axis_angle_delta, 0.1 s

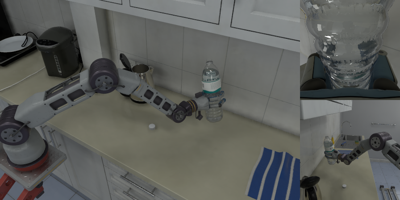R 967 -601 186, 89 -46 1, 45 86 -23, 31, tips 19 -28 144, 18 19 143, -18 19 143, -18 -19 143. Camera -63 -924 983, 64 46 -62, 56 -83 -4

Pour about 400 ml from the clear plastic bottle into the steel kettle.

position: 0.9 4.7 0.3; rotation: -0.51 0.34 0.79 9.9; gripper: 1.6; thumb: 0.0 1.6 -0.4; index: 0.0 -2.4 -1.0; middle: 0.0 -2.4 -1.0; ring: 0.0 2.3 -0.9
